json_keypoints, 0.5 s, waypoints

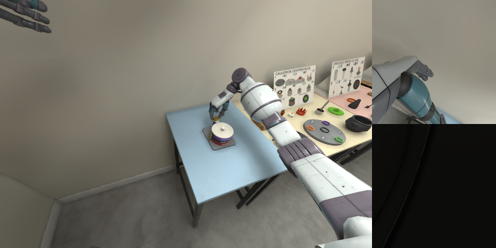R 749 -280 967, 0 0 -100, -14 99 0, 12, tips 19 37 154, 23 84 155, 8 55 87. L 657 308 1470, 40 -79 -46, -76 -57 32, 119, tips 21 14 152, 30 -130 154, 6 -130 154. Base. Camera 152 -11 1516, 71 -10 -70, -13 -99 0
{"right": {"points": [748.6, -279.8, 1086.8, 750.8, -295.6, 966.8, 746.3, -264.2, 966.7], "thumb": [19.4, 37.5, 153.5], "index": [23.3, 83.9, 154.9], "middle": [8.4, 55.2, 87.0]}, "left": {"points": [609.4, 403.5, 1524.9, 604.6, 268.9, 1491.7, 710.2, 347.8, 1447.7], "thumb": [21.4, 13.5, 151.9], "index": [29.9, -129.6, 153.6], "middle": [5.8, -130.1, 154.5]}, "base": [0.0, 0.0, 0.000]}

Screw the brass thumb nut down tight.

{"right": {"points": [747.7, -280.1, 1087.4, 749.4, -292.2, 967.4, 746.0, -268.6, 967.3], "thumb": [1.0, 43.8, 153.1], "index": [42.0, 78.4, 154.4], "middle": [8.4, 55.2, 86.5]}, "left": {"points": [608.9, 403.3, 1524.9, 604.1, 268.7, 1491.6, 709.8, 347.6, 1447.7]}, "base": [-0.1, 0.0, 0.000]}
